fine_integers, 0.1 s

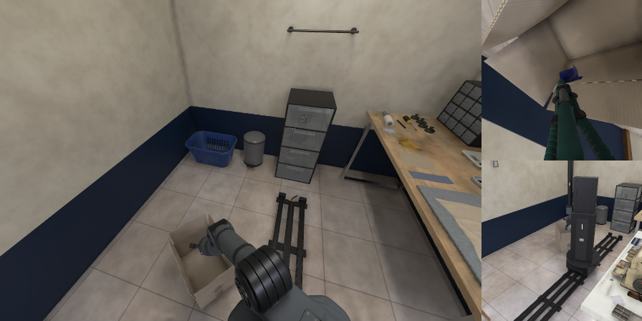R 541 401 364, 38 44 -81, -54 -60 -58, 3. Base. Camera 26 167 1471, 77 -2 -64, -2 -100 0
54072,40116,36448,-23769,9089,-2800,349,0,0,0

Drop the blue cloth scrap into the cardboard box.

54056,40093,35760,-23739,9194,-2861,0,-19,8,-1
